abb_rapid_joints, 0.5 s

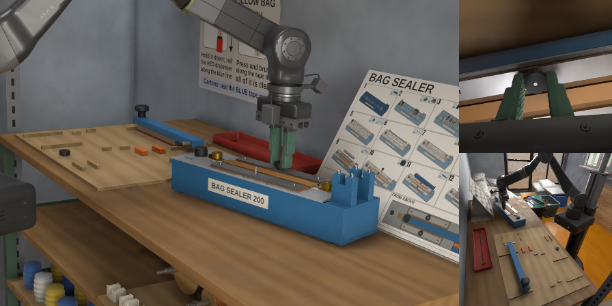R joints 33 55 61 0 63 155, 549 -399 98, 0 0 -100, -15 -99 0, 23. Torso joints 523. Base. Camera -607 -1275 461, 73 64 -24, 67 -75 4
MoveAbsJ [33.3,55.4,61.3,-0.2,63.2,155.4], vmax, fine, tool0;
g_MoveTo 23.1;
Set_torso [522.7];
Set_base [0.0,0.0,0.0];

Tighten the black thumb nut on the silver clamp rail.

MoveAbsJ [33.3,55.4,61.3,-0.2,63.2,166.1], vmax, fine, tool0;
g_MoveTo 39.7;
Set_base [0.1,0.0,0.0];
